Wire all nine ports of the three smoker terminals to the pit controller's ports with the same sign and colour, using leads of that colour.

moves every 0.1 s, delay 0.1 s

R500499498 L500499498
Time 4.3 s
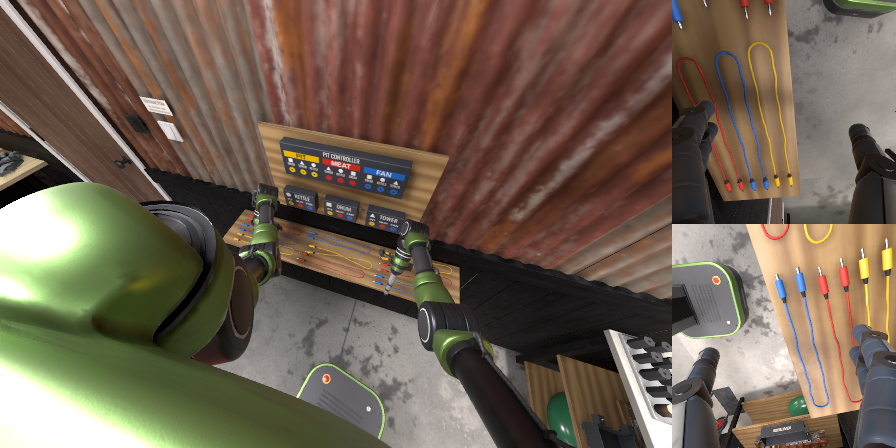C552 R554707348500600500550500586126t500425646i512574647m488574647e555626280 L419708393500600500450500414126t500575645i512426647m488426647e444635325 E530552

R502500501503501500500
R505501506507502499500
R510503508511504499500
R515503507514505498500
R521504497517506498500 L501498498
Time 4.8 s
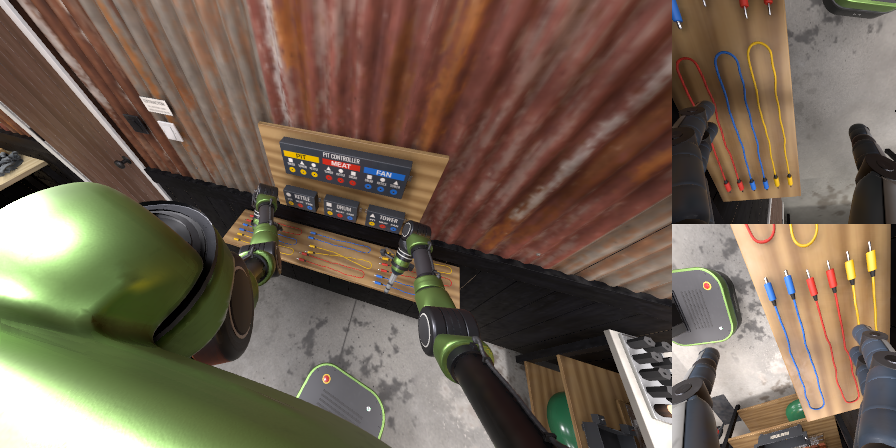C552 R556708351501599510553491584126t500425646i512574647m488574647e556630275 L419708393500600499450500414126t500575645i512426647m488426647e444635325 E530552

R527505482519508497500
R530505465520509497500
R529502452520510496500
R526497444519510496500
R522493439518510496500
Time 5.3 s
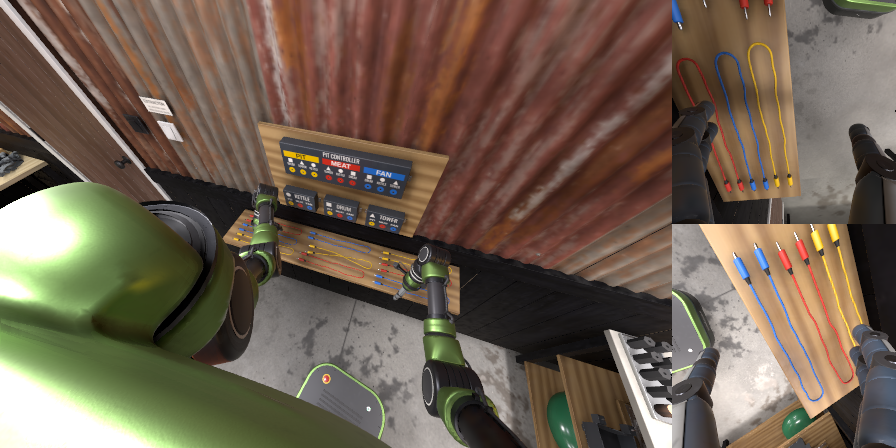C552 R567710340508594534562468572126t500425646i512574647m488574647e557646252 L419708393500600499450500414126t500575645i512426647m488426647e443635325 E530552

R519487438517511496500
R516483438517511496500
R515478439516511495500
R514475440516512495500
R514472443516513495500
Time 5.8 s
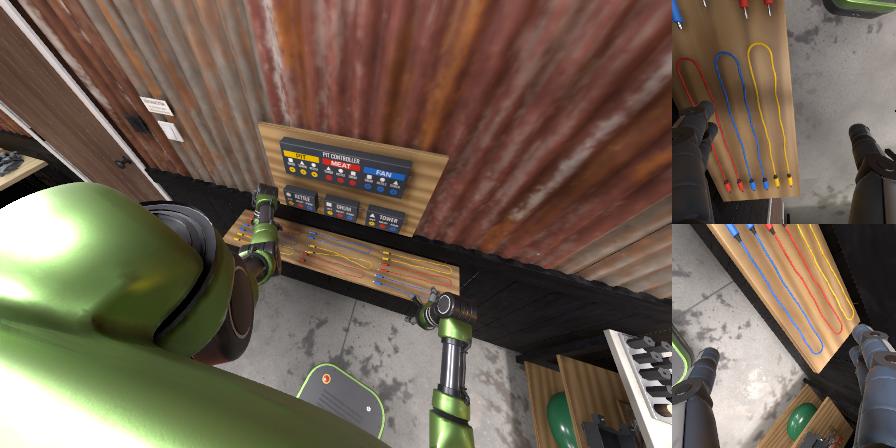C552 R576702313522580556569447549126t500425646i512574647m488574647e548655208 L419708394500600499450500414126t500575645i512426647m488426647e443635326 E530552

R515469445516514495500
R516469449515515494500
R518470453515515494500
R520475458515516494500
R521479462514517493500
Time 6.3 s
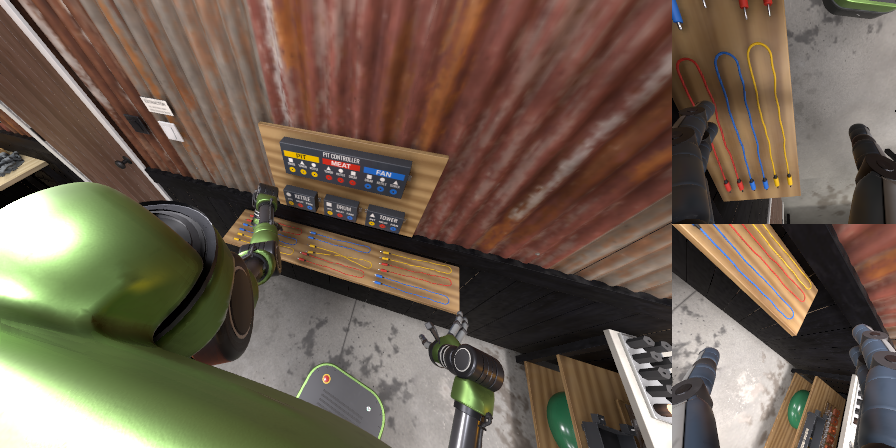C552 R582690294539565565572435523126t500425646i512574647m488574647e537650186 L419708394500600500450500414126t500575645i512426647m488426647e444635326 E530552

R521485465513517493500
R520490466511517494500
R517494469509514495500
R513497474507512496500
R508499482505508497500
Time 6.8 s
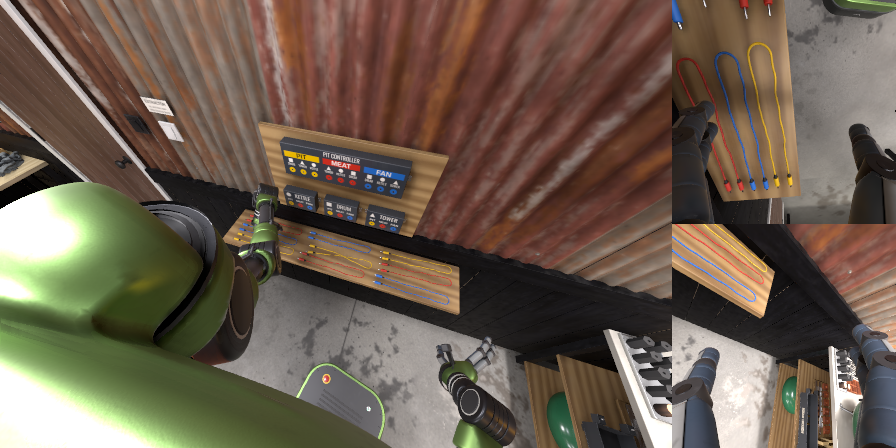C552 R592684279560549563568427492126t500425646i512574647m488574647e520640172 L419708394500600500450500414126t500575645i512426647m488426647e444635326 E530552

R504500489
R502500495501502499500
hold
hold
hold
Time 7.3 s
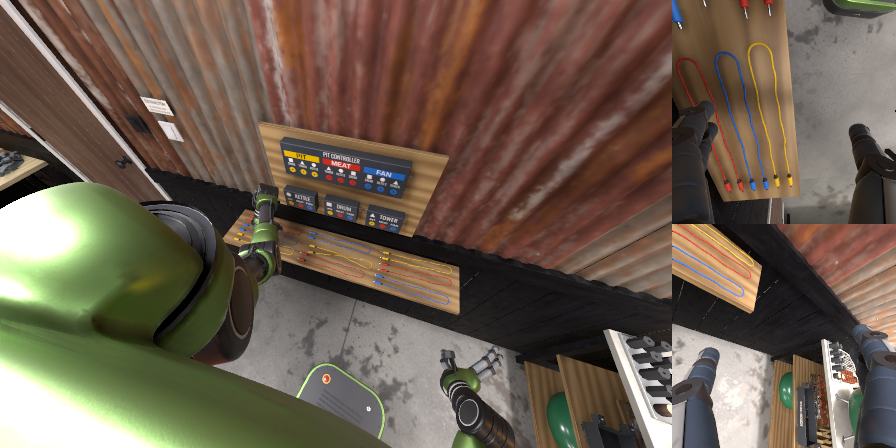C552 R593684276564547561566426488126t500425646i512574647m488574647e518638171 L419708394500600500450500414126t500575645i512426647m488426647e444635326 E530552

B499496503
B497484511
B494469521
B492455531
B491446537
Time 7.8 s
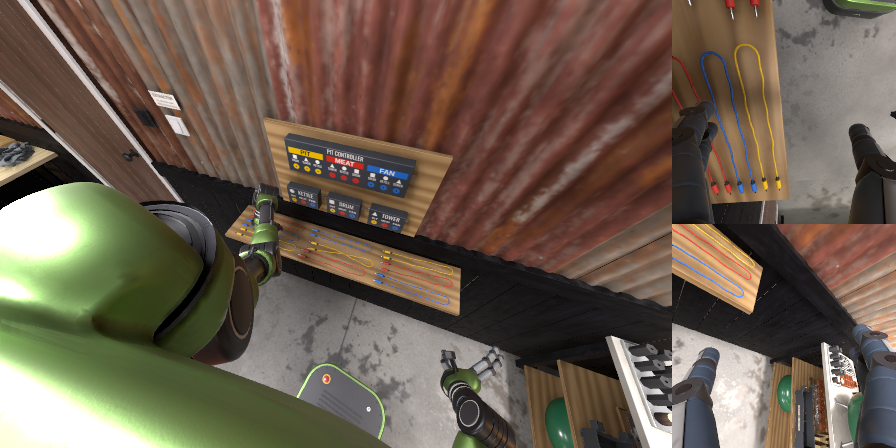C552 R594684275564547561566425488126t500425646i512574647m488574647e519638169 L421709393501600499450499414126t500575645i512426647m488426647e447635323 E530552

B490441540
B490442540
B491448536
B493458529
B496472520
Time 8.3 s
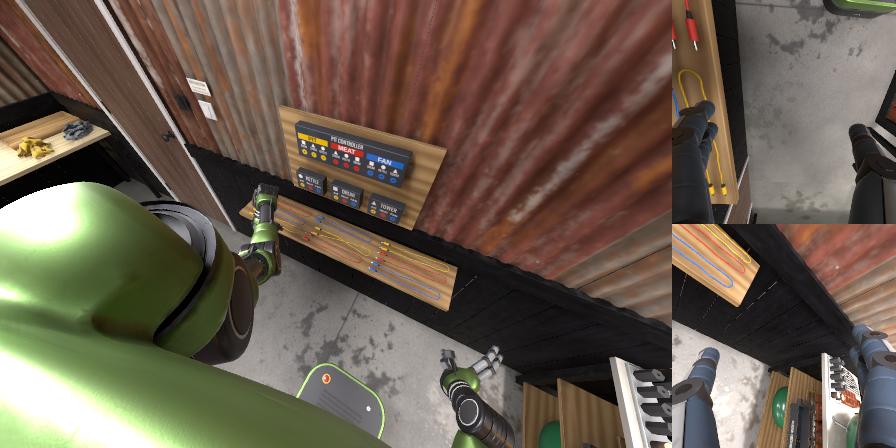C552 R592685277564547561566426488126t500425646i512574647m488574647e514638174 L419707395500600500450500414126t500575645i512426647m488426647e441635331 E530552

R496499503 B498488510
hold
hold
hold
hold
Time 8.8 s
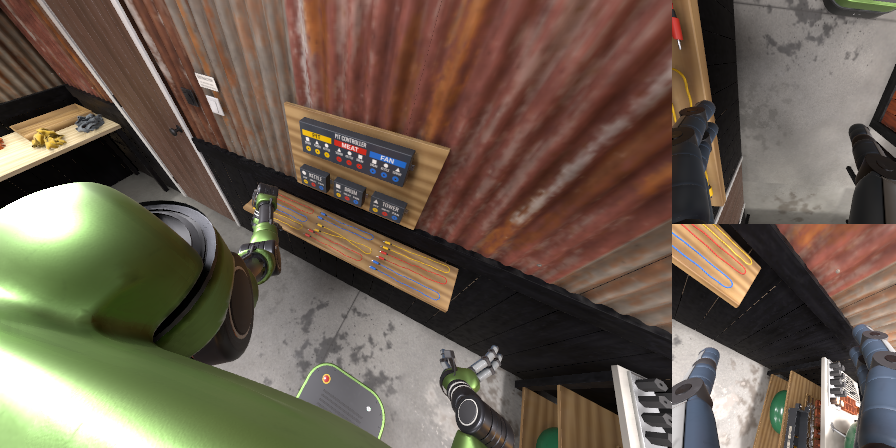C552 R593684276564547561566426488126t500425646i512574647m488574647e519638170 L420708394500600499450500414126t500575645i512426647m488426647e445635325 E530552

hold
hold
hold
hold
hold
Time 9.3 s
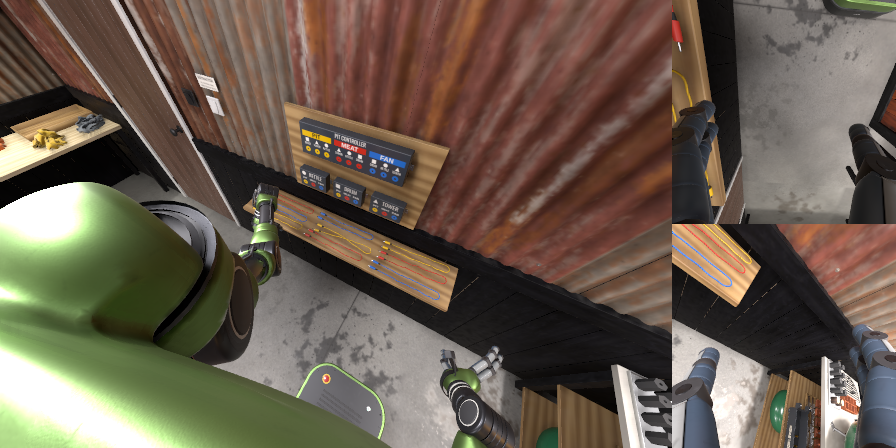C552 R592685276564547561566426488126t500425646i512574647m488574647e517638171 L419707394500600500450500414126t500575645i512426647m488426647e443635327 E530552

hold
hold
hold
L503505499505498500500t500492500i500508500m500508500
L505512500509496499500t500488500i500512500m500512500
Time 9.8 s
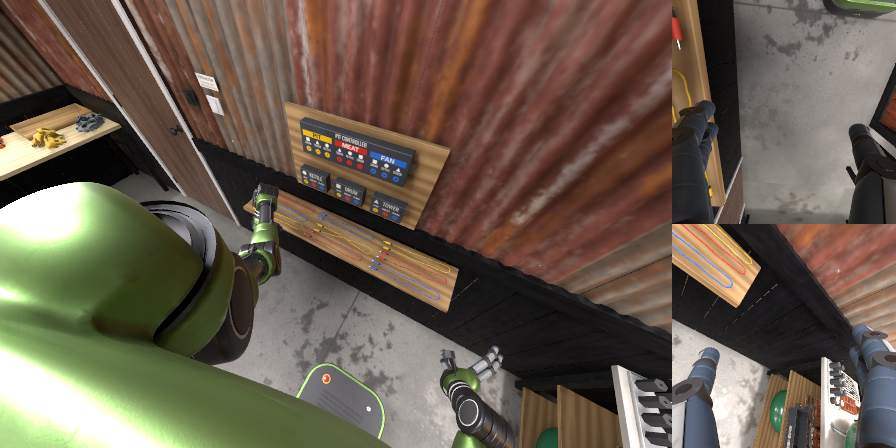C552 R593684276564547561566426488126t500425646i512574647m488574647e518638171 L420708394500600501450501413126t500573646i512428647m488428647e444635326 E530552

L509520495512491498500t500489500i500511500m500511500
L512522488513487497500t500489500i500511500m500511500
L515521481513484495500t500489500i500511500m500511500
L517518478513482494500t500489500i500511500m500511500
L517513478513481494500t500489500i500511500m500511500
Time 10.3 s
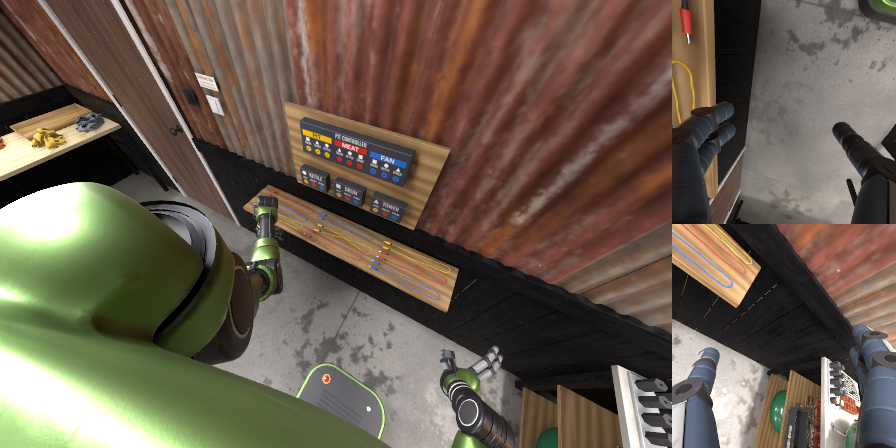C552 R593684276564547561566426488126t500425646i512574647m488574647e518638170 L425717390503598519467519407091t500555646i512447647m488447647e446644312 E530552

L517508480513480494500t500489500i500511500m500511500
L516503483513480494500t500489500i500511500m500511500
L516499485513480493500t500489500i500511500m500511500
L515494487513481493500t500489500i500512500m500512500
L513490489513481492500t500488500i500512500m500512500
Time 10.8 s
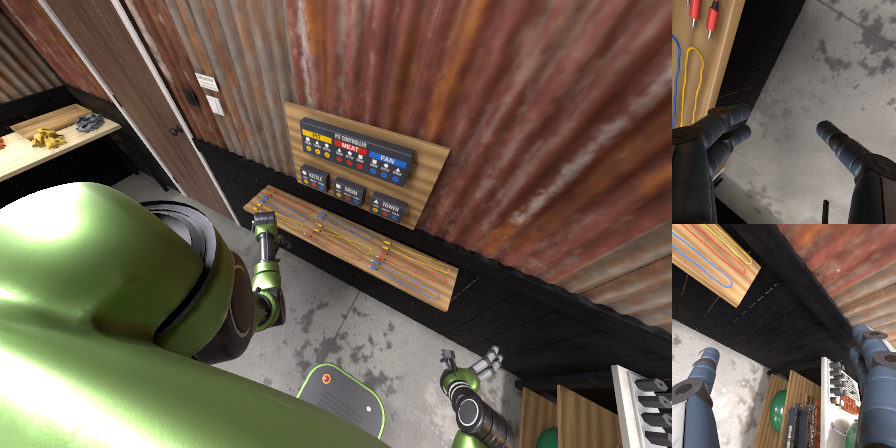C552 R593684276564547561566426488126t500425646i512574647m488574647e518638171 L432719384503592539498539408058t500538646i512463647m488463647e449651295 E530552

L512486492513481492500t500488500i500512500m500512500
L511483494512481491500t500487500i500513500m500513500
L511479497512482491500t500487500i500513500m500513500
L510476500512482491500t500496499i500502499m500502499
L509472503512482490500t500488496i500509497m500509497
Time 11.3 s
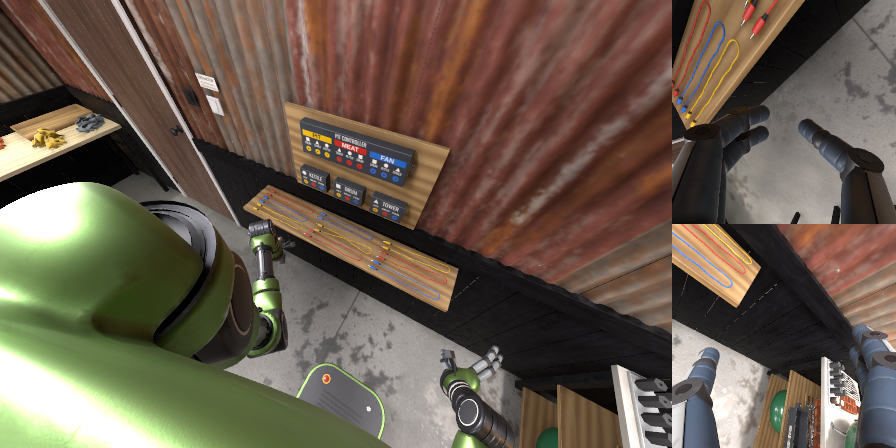C552 R593684276564547561566426488126t500425646i512574647m488574647e518638171 L436711383501583555528553420024t500521646i512480647m488480647e451654282 E530552

L508470505512482489500t500495500i500504500m500504500
L507467507512482488500
L506466509512482488500t500502501i500500501m500500501
L506463512512483488500t500486494i500511496m500511496
L505461513511484487500t500501500i500502500m500502500
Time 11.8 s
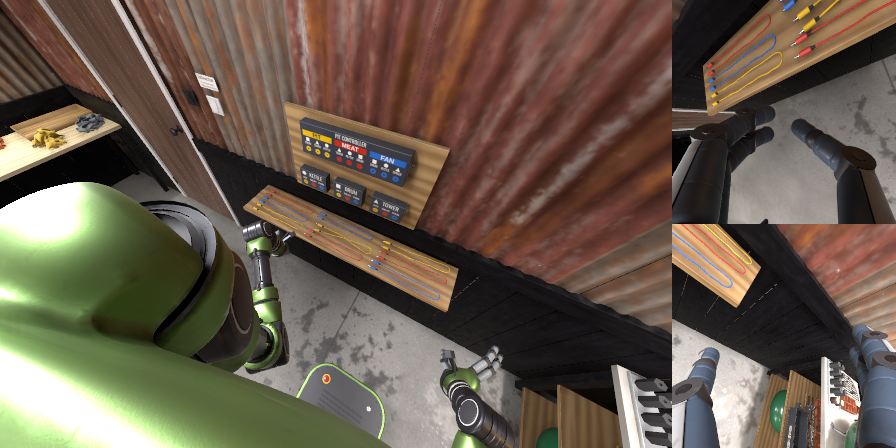C552 R593684276564547561566426488126t500425646i512574647m488574647e518638171 L439697387497573569557558441012t500514644i512485646m488485646e453655276 E530552

L504459515511484486500t500502501
L503457516511484485500t500507503
L503455518511485485500
L503453518511486484500
L502451520512486483500
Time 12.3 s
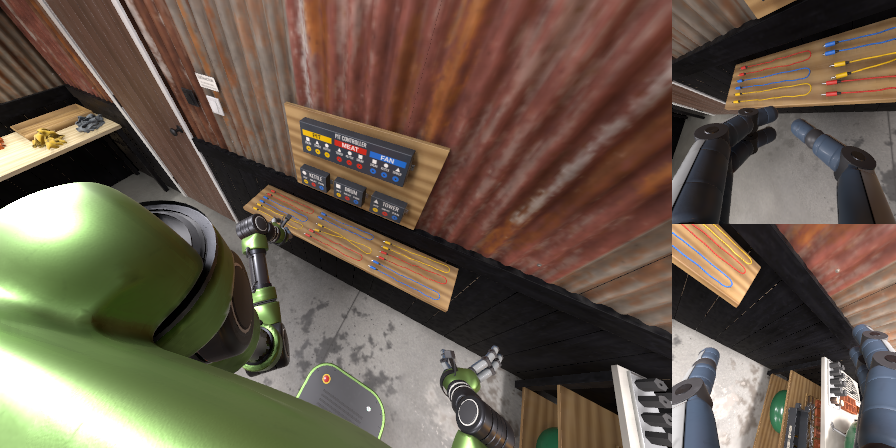C552 R593684276564547561566426488126t500425646i512574647m488574647e518638171 L441680393494563577578551464013t500516645i512486647m488486647e453655275 E530552

L502451520511487483500
L501449520511488482500
L501446520511489482500
L501444520511490481500
L502443520510491480500
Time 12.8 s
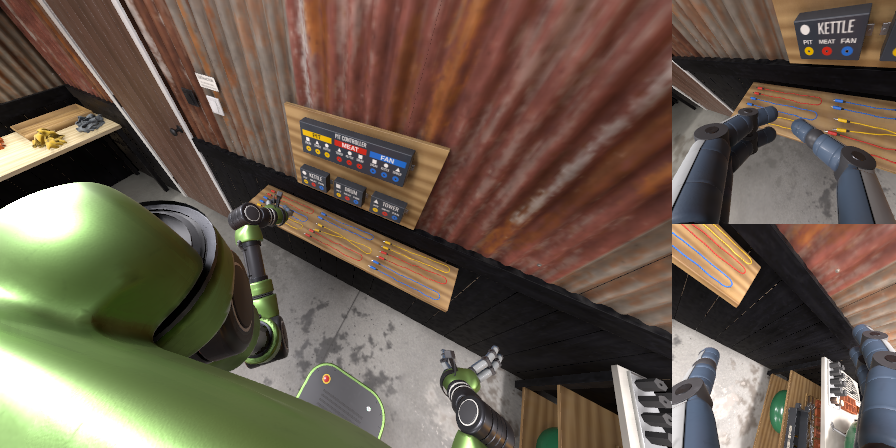C552 R593684276564547561566426488126t500425646i512574647m488574647e518638171 L441656403494551586595530489013t500516646i512486647m488486647e451654281 E530552

L502442519510492480500
L502440518510493479500
L502438516510494479500
L502436514510495479500
L503435512510496478500
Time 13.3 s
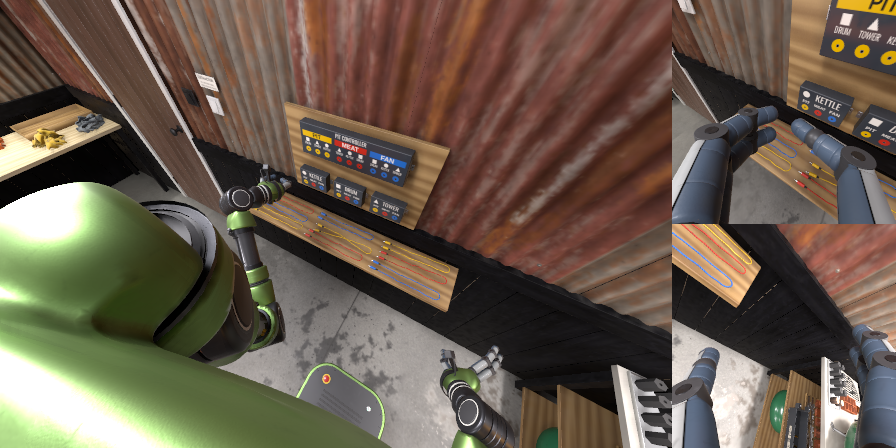C552 R593684276564547561566426488126t500425646i512574647m488574647e518638171 L442630412499539592600500501013t500516646i512486647m488486647e448652290 E530552

L503435510510497478500
L504439507509499480500
L504444504508500482500
L504452502507501485500
L504460500506501487500
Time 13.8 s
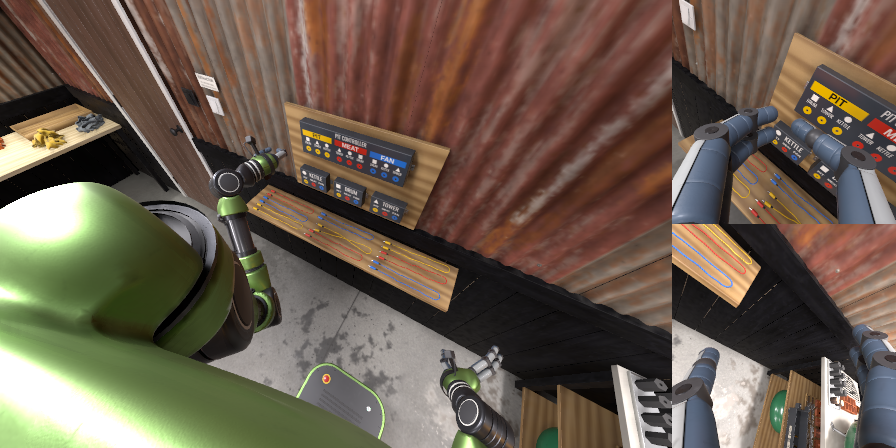C552 R593684276564547561566426488126t500425646i512574647m488574647e518638171 L444604415506527596596471502013t500516646i512486647m488486647e444649299 E530552

L503474499504501492500
hold
hold
hold
hold
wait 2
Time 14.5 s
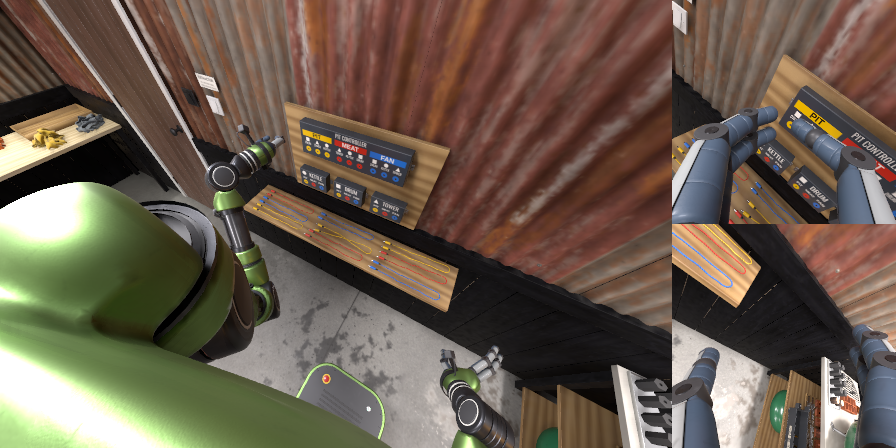C552 R593684276564547561566426488126t500425646i512574647m488574647e518638171 L444598416509524597593464500013t500516646i512486647m488486647e444649301 E530552

L500499498
L501499497
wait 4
R500501499
R500503499e500504500 L500502498e500503500
R500507499e500508500 L500506498e500508500
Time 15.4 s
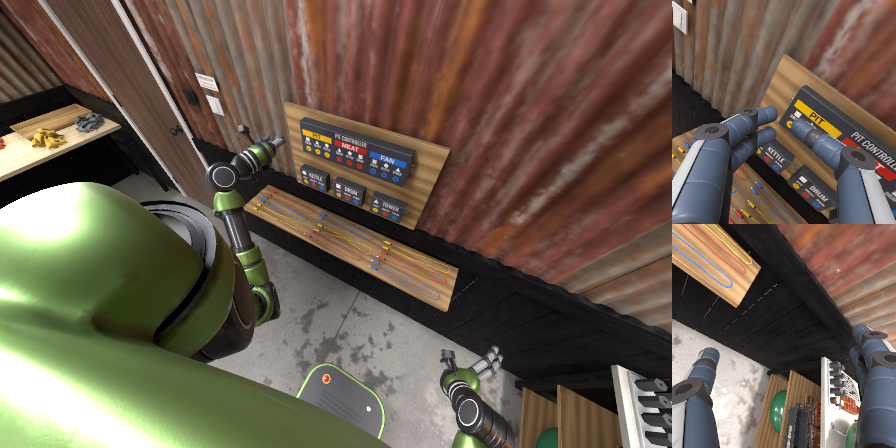C552 R593684276564547561566426488126t500425646i512574647m488574647e518638171 L445598415509524597593464500013t500516646i512486647m488486647e444649301 E530552

R501512499e500513500 L500511498e500513500
R501516499e500517500 L500515499e500517500
R501521499e500521500 L500520499e500521500
R500525499e500524500 L500524499e500525499
R500529499e500526500 L501528498e501527497
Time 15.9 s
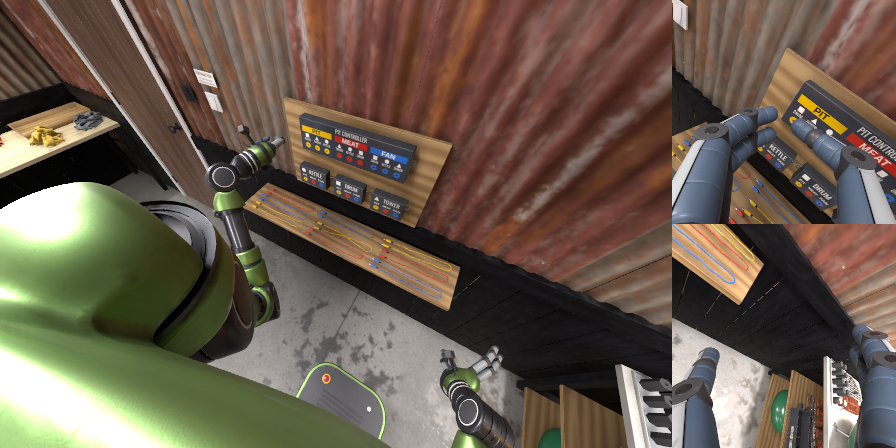C552 R593685276564547561566426488126t500425646i512574647m488574647e518639171 L444598415509524597593464500013t500516646i512486647m488486647e444650300 E530552

R500531499e500526500 L501530498e501528496
R500530499e500526500 L501530498e501527497
R500527498e500526500 L500527499e501527499
R500525499e500526500 L500525499e500526500
R500525499e500526500 L500524499e500526500
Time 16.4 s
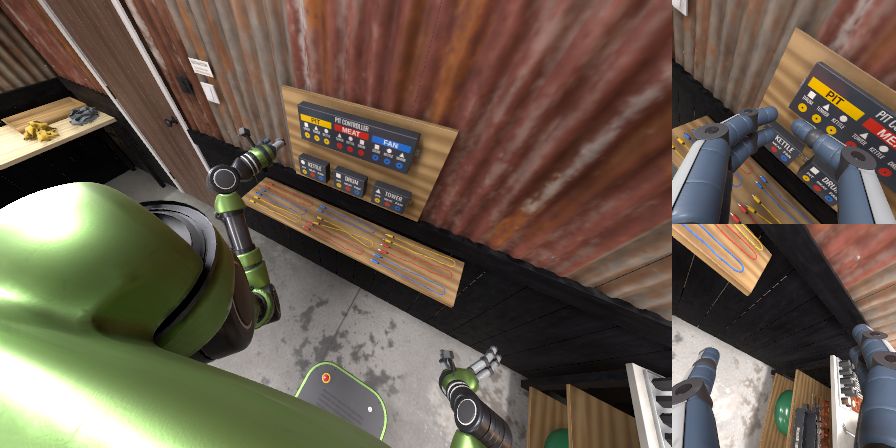C552 R593686276564547561566426488126t500425646i512574647m488574647e518638171 L445600415509524597593464500013t500516646i512486647m488486647e444649299 E530552

R500526499e500526500 L500525499e500526500
R500525499e500526500 L500524499e500526500
R501526499e500526500 L500525498e500526500
R501525499e500526500 L500524498e500526500
R501525499e499526500 L501524498e500526500
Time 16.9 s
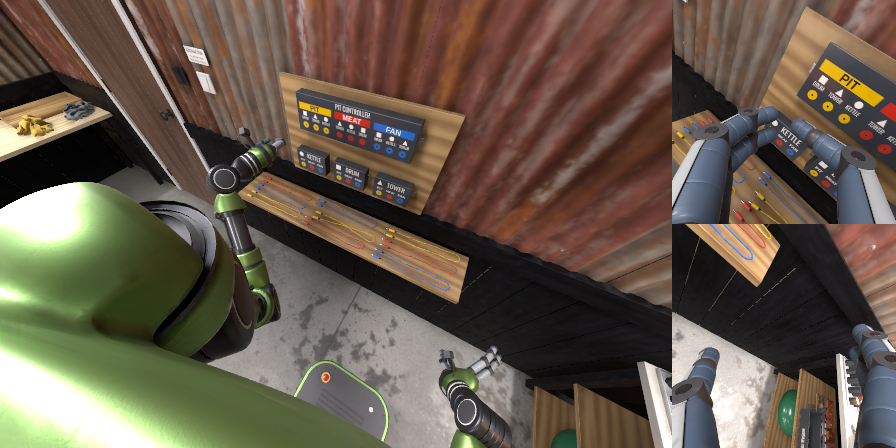C552 R593686276564547561566426488126t500425646i512574647m488574647e518639171 L444600415509524597593464500013t500516646i512486647m488486647e444650299 E530552

R500526499e500526500 L501525499e500526500
R500526499e500526500 L501524499e500526500
R500525499e500526500 L500524499e500526500
R500524499e500526500 L500523499e500526500
R500526498e500526500 L500525498e500526499
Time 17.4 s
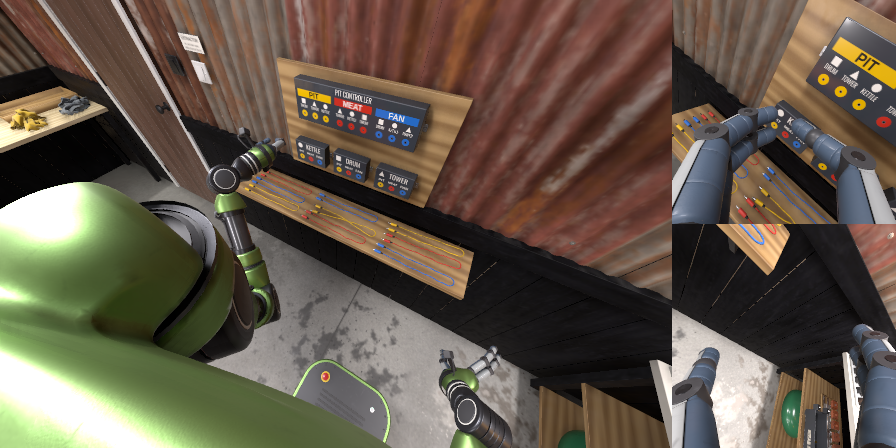C552 R593686276564547561566426488126t500425646i512574647m488574647e518639171 L444599415509524597593464500013t500516646i512486647m488485647e444650300 E530552

R500526498e500526500 L500525498e500526499
R500526499e500526500 L500525498e500526500
R500526499e500526500 L500525499e500526500
R500525499e500526500 L501525499e500526500
R500526499e500526500 L501526499e500526499
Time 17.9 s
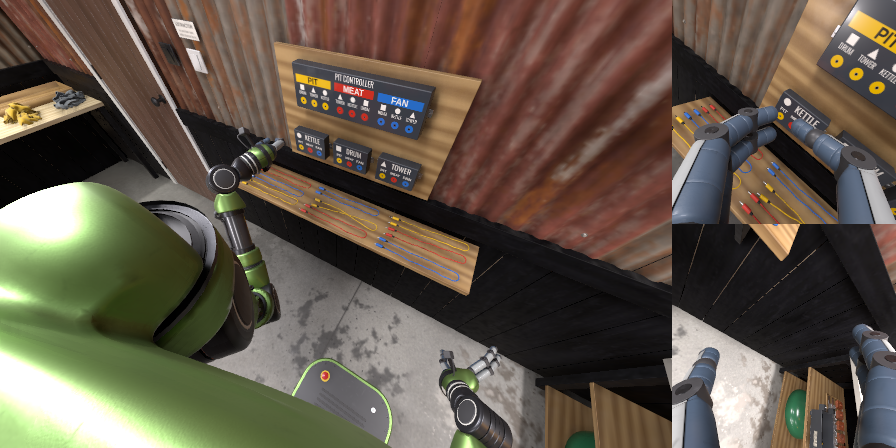C552 R593686276564547561566426488126t500425646i512574647m488574647e518639171 L444599415509524597593464500013t500516646i512486647m488486647e444650300 E530552

R501524499e500526500 L501524499e500526500
R501525499e500526500 L500524499e500526500
R501525499e500526500 L500524499e500526500
R500526499e500526500 L500525499e500526500
R500526499e500526500 L500525498e500526499
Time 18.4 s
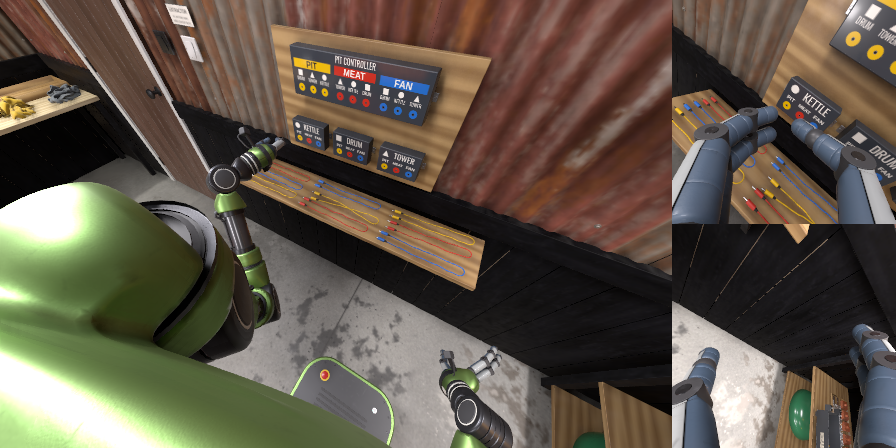C552 R593686276564547561566426488126t500425646i512574647m488574647e518639171 L444599415509524597593464500013t500516646i512486647m488486647e444650300 E530552

R500525499e500526500 L500524498e500526500
R500526499e500526500 L500525498e500526499
R500526499e500526500 L500525499e500526500
R500525499e500526500 L501525499e500526500
R500525499e500526500 L501524499e500526500
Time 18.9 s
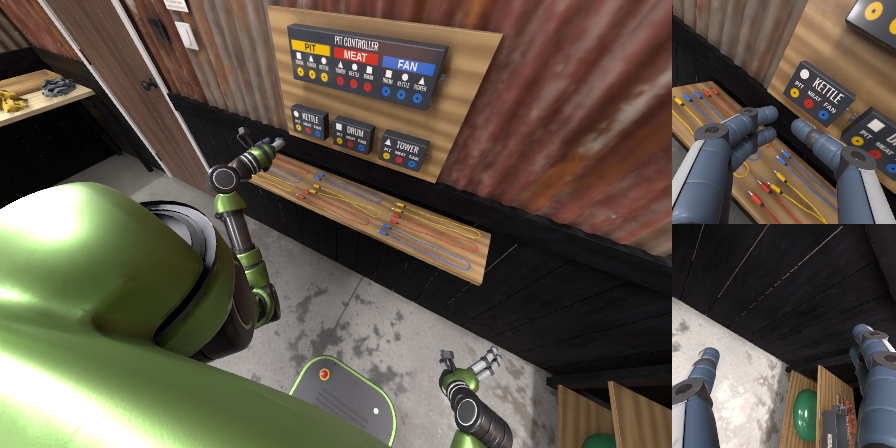C552 R593686276564547561566426488126t500425646i512574647m488574647e518638171 L444600415509524597593464500013t500516646i512486647m488486647e444649300 E530552

R500524499e500526500 L501523499e500526501
R500521499e500526500 L500520499e499525503
R500517499e500523500 L500516499e499522504
R500512500e500517500 L500511499e499516502
R501507500e500510500 L500507499e500509500
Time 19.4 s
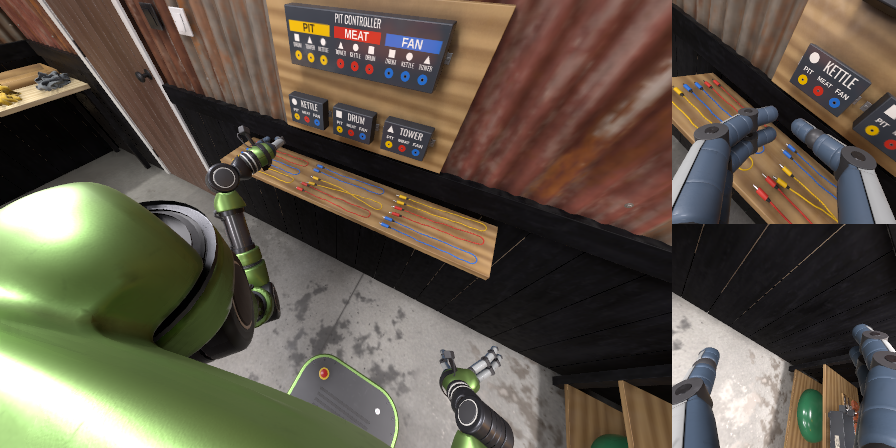C552 R593685276564547561566426488126t500425646i512574647m488574647e518639171 L444598415509524597593464500013t500516646i512486647m488485647e443649301 E530552

hold
hold
R500501499
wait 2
E499493
E496472
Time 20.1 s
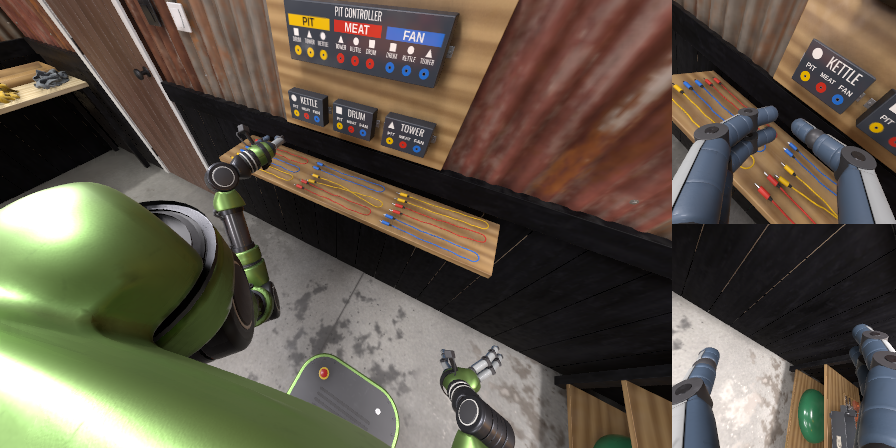C552 R593684276564547561566426488126t500425646i512574647m488574647e518638171 L444598415509524597593464500013t500516646i512486647m488486647e443649301 E530552

E492447
E489431
E490438
hold
hold
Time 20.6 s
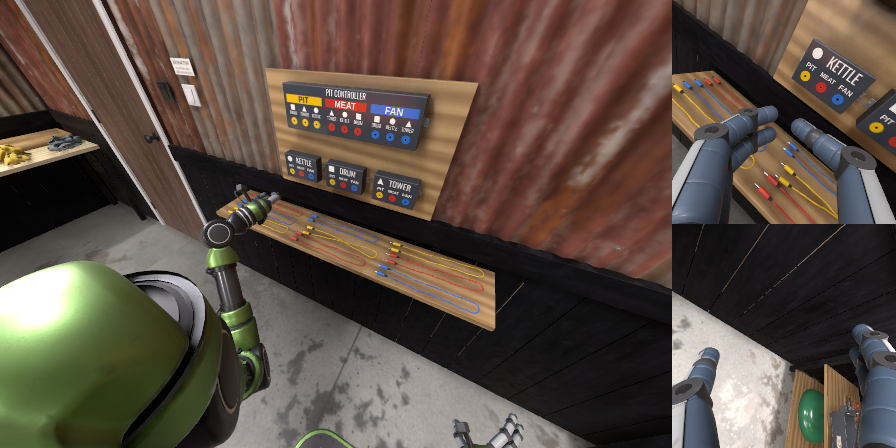C537 R591690276561547564566426491126t500425646i512574647m488574647e520644168 L437603409505524597593464504013t500516646i512486647m488485647e441654295 E528537

hold
hold
hold
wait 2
L504505498498497502500i500499500m500499500
L509512499495493504500
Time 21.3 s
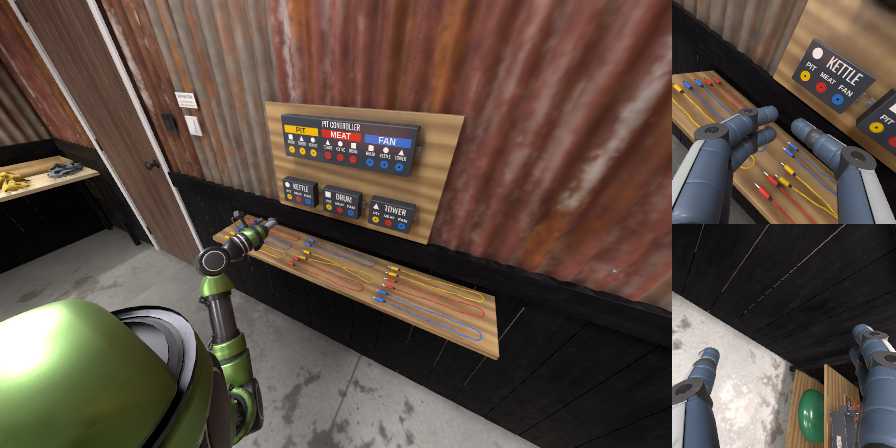C534 R590691277561547564566426491126t500425646i512574647m488574647e521644168 L436604408504524597593464505013t500516646i512486647m488485647e440655294 E527534

L515520499492489507500
L518525499489485509500
L520529499488484510500
L520530499487483510500
L520530499487483510500
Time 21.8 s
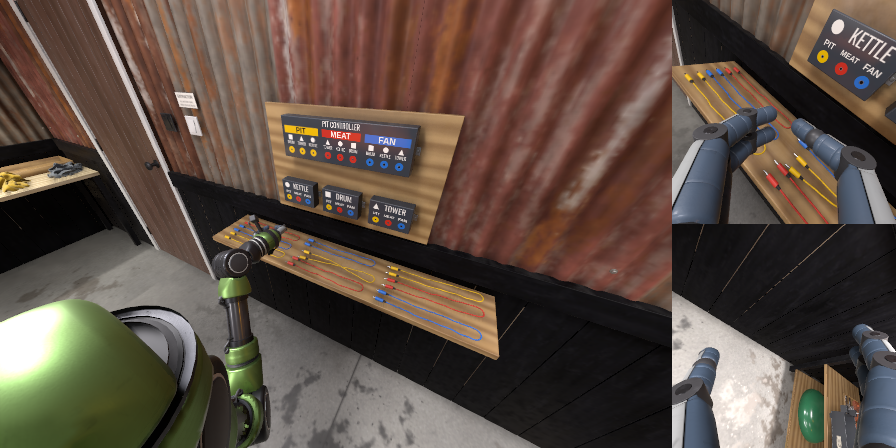C534 R590691277561547564566426491126t500425646i512574647m488574647e521644168 L441613408486535593594475523014t500516646i512485647m488485647e446657291 E527534

L520530499487483510500
L520531499487483510500
L520531500487482510500
L520531500487482511500
L520530500487483511500
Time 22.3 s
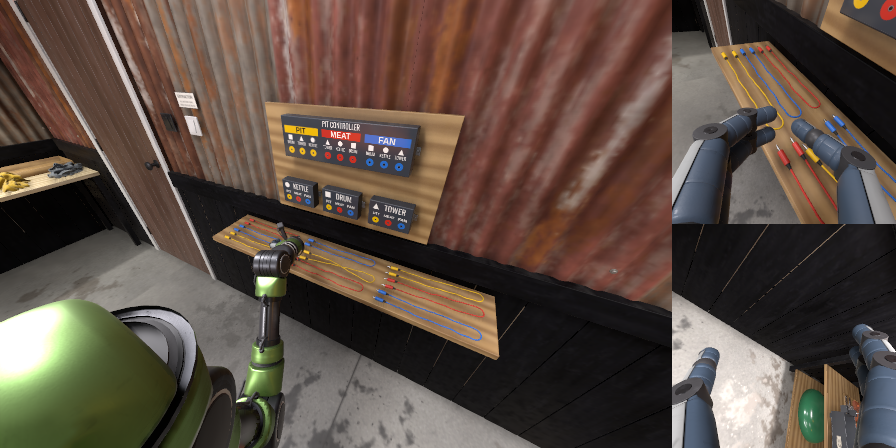C534 R590691277561547564566426491126t500425646i512574647m488574647e521644168 L450629408455548575586498552014t500516646i512485647m488485647e455657291 E527534

L520531500487483511500
L519530500487483510500
L518530500488483510500
L517527500489485509500
L514522500491488507500
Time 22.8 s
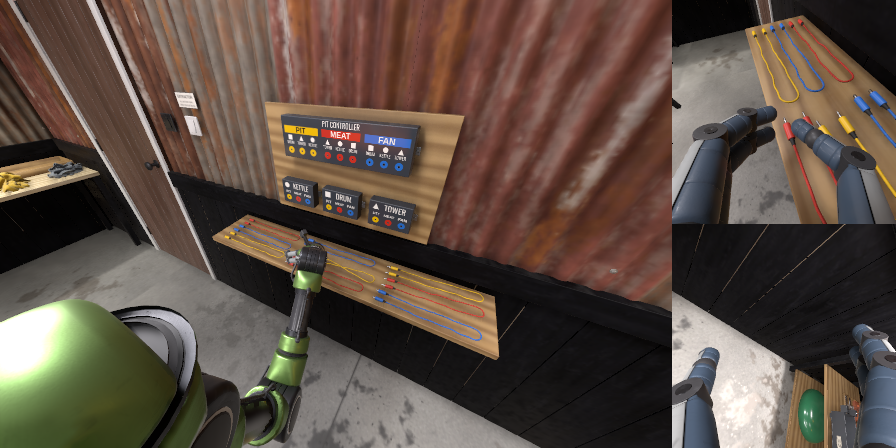C534 R590691277561547564566426491126t500425646i512574647m488574647e521644168 L457642408431551551568522569014t500516646i512485647m488485647e463654297 E527534

L511516500493491505500
L506509499496494503500
hold
hold
hold
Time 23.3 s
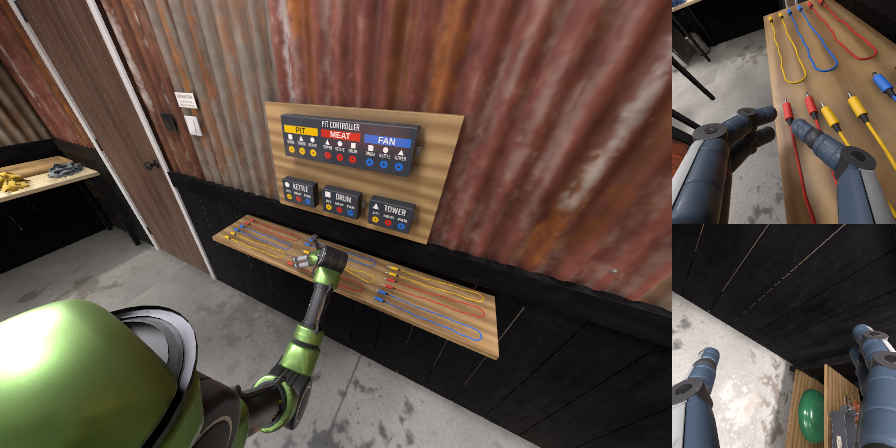C534 R590691277561547564566426491126t500425646i512574647m488574647e520644167 L461648408423550539559532574014t500516646i512485647m488485647e466652300 E527534

hold
hold
L499499500
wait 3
L494502503499500500500t500499500
L488506508t500496499i500503499m500503499
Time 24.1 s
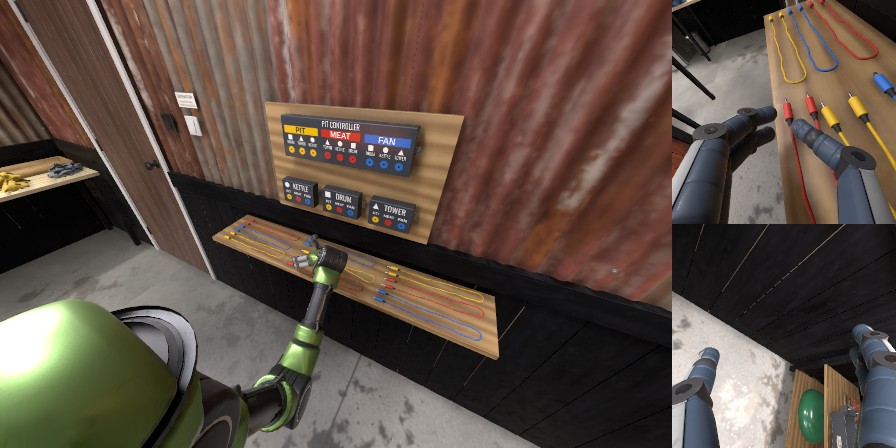C534 R590691277561547564566426491126t500425646i512574647m488574647e521644168 L460648408423551539559532574014t500516646i512485647m488485647e466652301 E527534

L481511512t500499500i500501500m500501500
L478513514i500501500m500501500
L481515512500499500500
L487514508
L494511503
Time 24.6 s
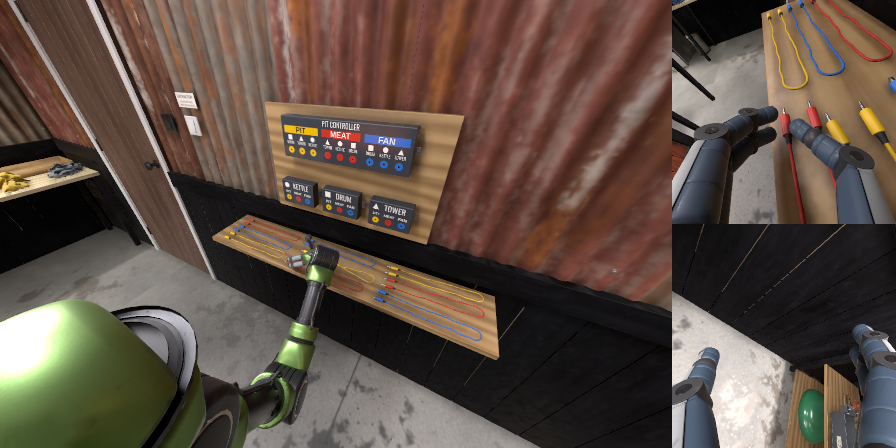C534 R590691277561547564566426491126t500425646i512574647m488574647e521644167 L453653413423551538558533574012t500515645i512486646m488486646e464652302 E527534

L498506500500501500500
L499502496501503500500
L497500493502505501500
L496500490503507501500
L495500489504508501500
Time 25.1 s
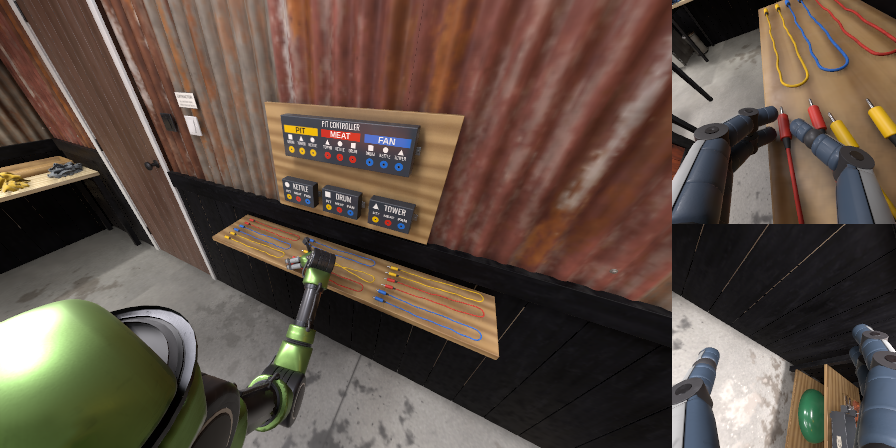C534 R590691277561547564566426491126t500425646i512574647m488574647e521644167 L452656413424550541561532573012t500515645i512486646m488486646e462654298 E527534

L496500490505506499500
L497500492507504497500
L498500495508501496500
L498501496509501496500
L498501496509500496500
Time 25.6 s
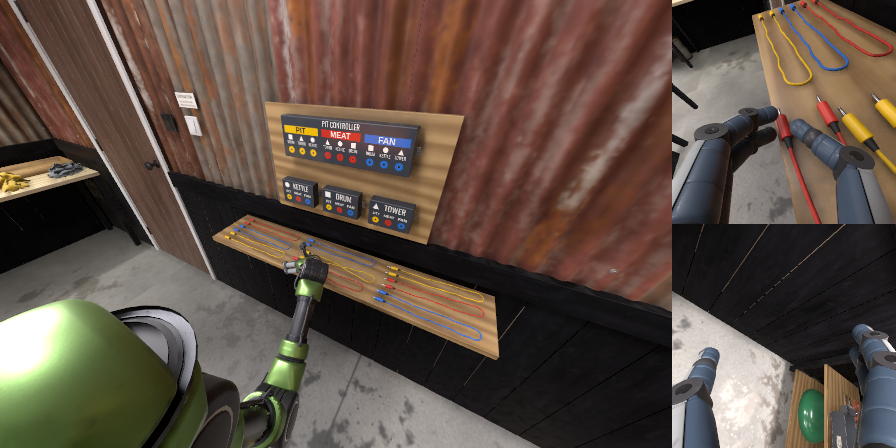C534 R590691277561547564566426491126t500425646i512574647m488574647e521644168 L450656410428548551566524571012t500515645i512486646m488486646e459657291 E527534

L498501496508500495500
L499500496507500496500
L499500497506500497500
L499500498504500498500
hold
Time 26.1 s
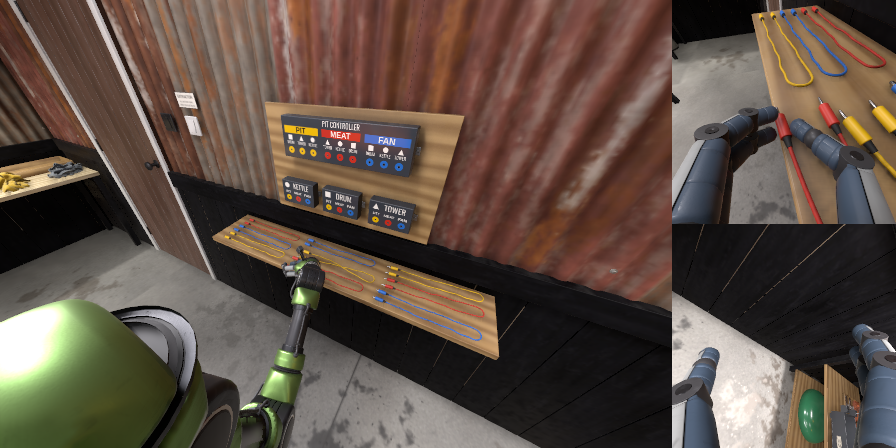C534 R590691277561547564566426491126t500425646i512574647m488574647e521645168 L450657409431546556568512573012t500515645i512486646m488486646e458658286 E527534

hold
hold
L500500499
L500500499500501500500
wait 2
L500500499
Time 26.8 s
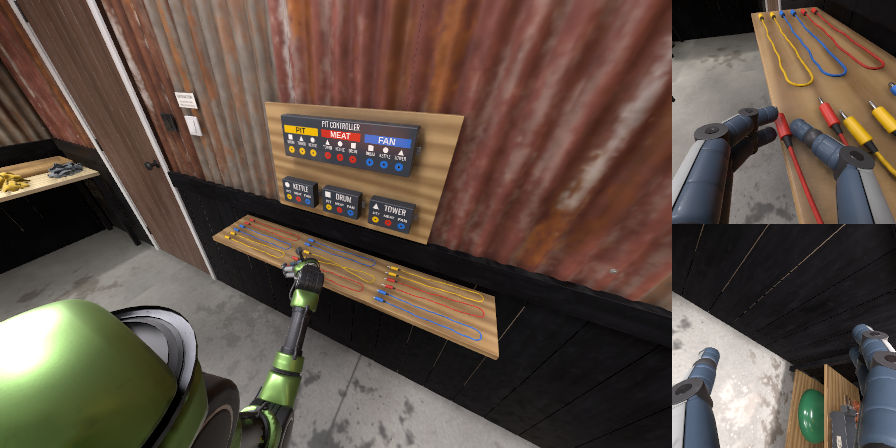C534 R590691277561547564566426491126t500425646i512574647m488574647e521644168 L450657409432546557568511572012t500515645i512486646m488486646e457658285 E527534

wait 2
Lt500495500i500505500m500505500
hold
Lt500495500i500505500m500505500
Lt500500499i500505500m500500499
Lt500501499i500505500m500500499
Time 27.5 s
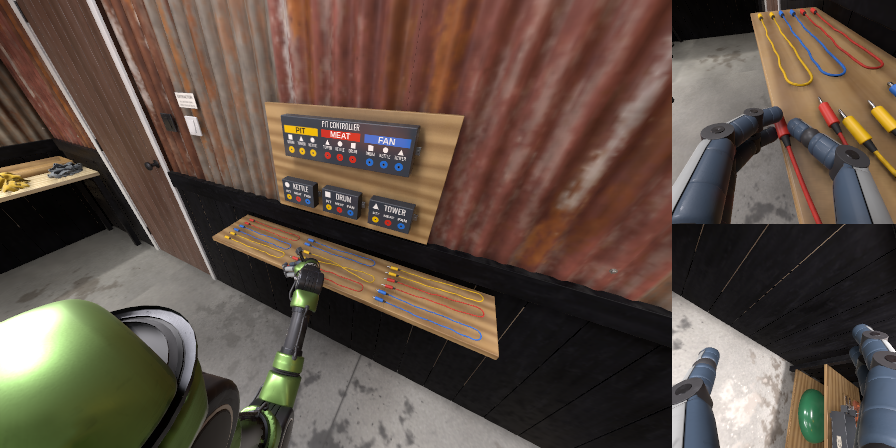C534 R590691277561547564567426491126t500425646i512574647m488574647e521644168 L450657409432546557568511572006t500512646i512491647m488488647e457658285 E527534

Lt500498499i500502500m500502499
Lt500487495i500507496m500511496
Lt500476488i500514492m500519492
Lt500474486i500517491m500522490
Lt500484492i500508496m500520491
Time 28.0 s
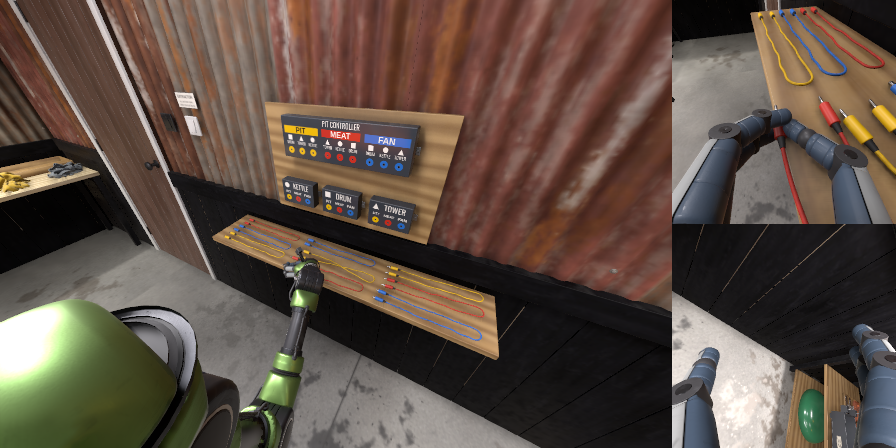C534 R590691277561547564567426491126t500425646i512574647m488574647e521644168 L450657409432546557568511572000t500506643i512500643m488486647e457658285 E527534

Lt500492497i500502499m500518493
Lt500493497i500501499
hold
hold
L500486498
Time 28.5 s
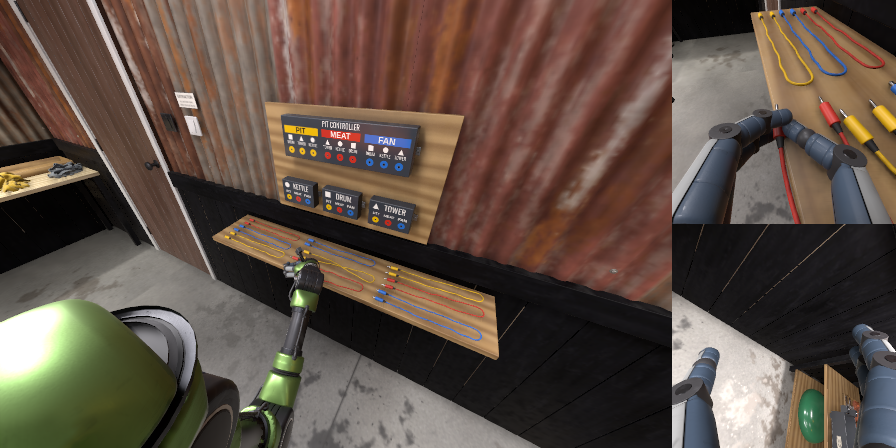C534 R590691277561547564566426491126t500425646i512574647m488574647e521644168 L450657409432546557568511572000t500507644i512499643m488487648e457658285 E527534

L503473496500502500500
L514461490500507499500
L528459483500513499500
L540462478500518498500
L547467475500521498500t500491496i500504498m500519491
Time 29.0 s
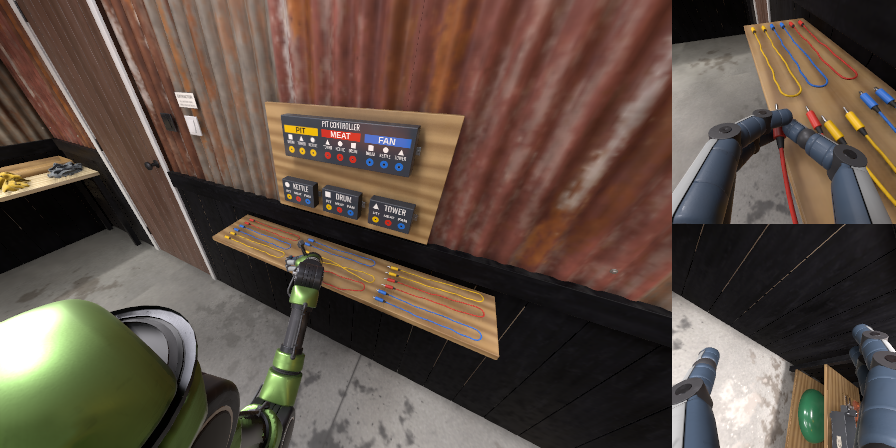C534 R590691277561547564566426491126t500425646i512574647m488574647e521644168 L458643405440547565577510563000t500507644i512499643m488487648e458658285 E527534

L550470475500523497500t500488494i500506497m500521490
L551471474500523497500t500485492i500508496m500523488
L551472475500523497500t500482491i500510495m500526487
L552472475500524498500t500480489i500511494m500528485
L552472475500524498500t500478487i500513492m500530483
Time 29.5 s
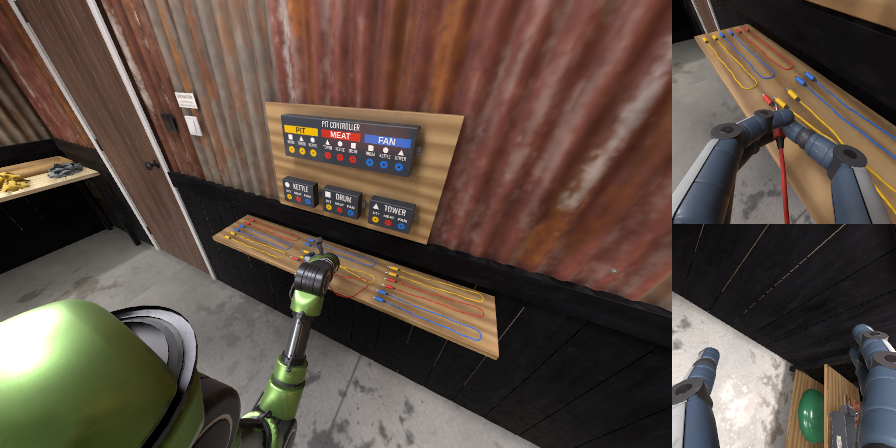C534 R590691277561547564566426491126t500425646i512574647m488574647e521644168 L480631395467549581594507534000t500506643i512501642m488487647e459659282 E527534

L552472475500524497500i500512493
L551472476499523497500
L551472476499523497500
L551472476499524497500
L551472477500524497500
